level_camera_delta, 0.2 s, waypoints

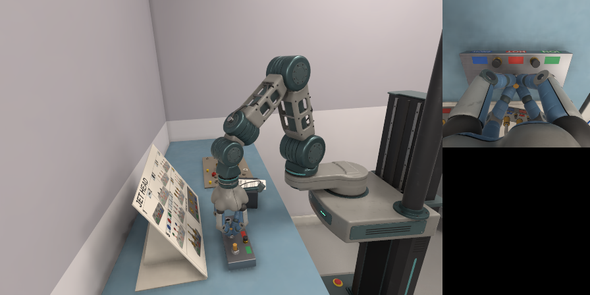R 0 509 624, 0 100 0, -61 0 -80, 7, tips 0 -13 157, 12 0 157, 0 12 157, -13 0 157. Base. Camera 568, -2 35 94, 100 6 0

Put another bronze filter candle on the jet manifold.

R500501500500499500493t500508496i485500491m500486492r515500492 B500500501
